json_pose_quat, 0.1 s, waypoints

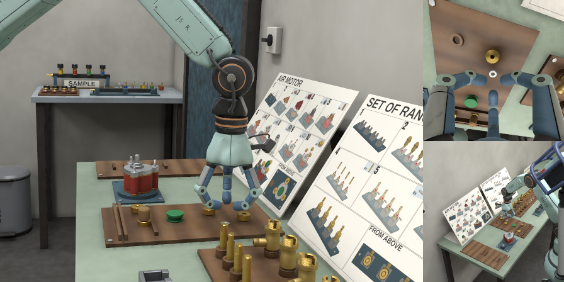R 506 -187 34, 0 0 -100, -27 -96 -1, 26, tips 0 -21 132, 18 11 133, -19 10 133. Base. Camera 225 -1052 364, 27 94 -22, 96 -26 4
{"arm": {"position": [0.506, -0.187, 0.034], "rotation": [0.002, -0.990, 0.138, -0.001], "gripper": 0.026, "thumb": [0.000, -0.021, 0.132], "index": [0.018, 0.011, 0.133], "middle": [-0.019, 0.010, 0.133]}, "base": [0.000, 0.000, 0.000]}

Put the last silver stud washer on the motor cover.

{"arm": {"position": [0.506, -0.186, 0.031], "rotation": [0.001, -0.991, 0.136, -0.004], "thumb": [0.000, -0.020, 0.132], "index": [0.018, 0.011, 0.132], "middle": [-0.018, 0.010, 0.133]}}
